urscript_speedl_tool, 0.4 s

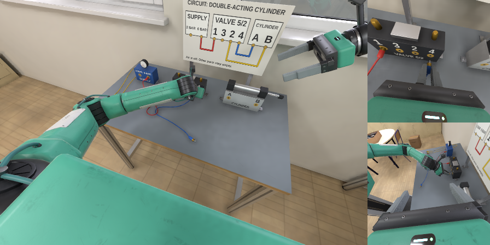R 294 227 388, -80 56 22, 29 4 96, 110. L 65 515 604, 26 72 65, 92 1 -38, 12. Base. Camera 570, 0 79 62, 100 0 0

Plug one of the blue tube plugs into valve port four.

speedl(in_tool([0.000, 0.000, 0.000, 0.00, 0.00, 0.00]), a=5) # right
rq_move(0) # right
speedl(in_tool([0.021, 0.000, 0.022, 0.01, 0.02, -0.03]), a=5) # left
rq_move(255) # left
set_base([0.000, 0.000, 0.000])
